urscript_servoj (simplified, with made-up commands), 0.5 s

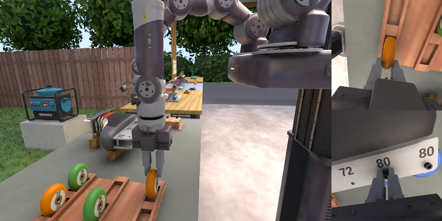R joints -18 54 25 71 0 29 -159, 494 -49 123, 0 0 -100, -4 -100 0, 11. L joints 10 39 50 90 -5 1 86, 357 242 77, 0 0 -100, 100 1 0, 23. Torso joints 877. Base. Camera 226 653 353, 22 -94 -25, -98 -22 -2
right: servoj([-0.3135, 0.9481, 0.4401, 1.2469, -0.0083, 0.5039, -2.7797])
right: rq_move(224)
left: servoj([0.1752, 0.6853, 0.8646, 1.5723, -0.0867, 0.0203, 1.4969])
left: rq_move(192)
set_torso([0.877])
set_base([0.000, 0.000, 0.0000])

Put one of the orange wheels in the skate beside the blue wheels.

right: servoj([-0.3118, 0.9506, 0.4418, 1.2370, -0.0044, 0.5155, -1.6786])
right: rq_move(255)
left: servoj([0.1168, 0.5129, 0.8761, 1.7105, -0.0473, -0.0455, 1.4685])
left: rq_move(254)
